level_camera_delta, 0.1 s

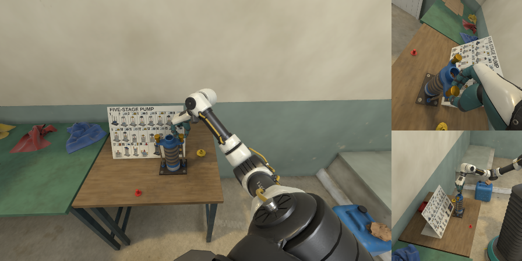R -67 514 560, 1 100 0, -97 1 22, 19, tips 15 30 124, 24 64 125, 7 64 126, -10 43 56, -22 41 51. Base. Head -42 41. Camera 756, 0 65 76, 100 0 0

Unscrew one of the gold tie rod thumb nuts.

R499500500499445501485t501526490i498488496m499488495r500500500l501499501 B500500500
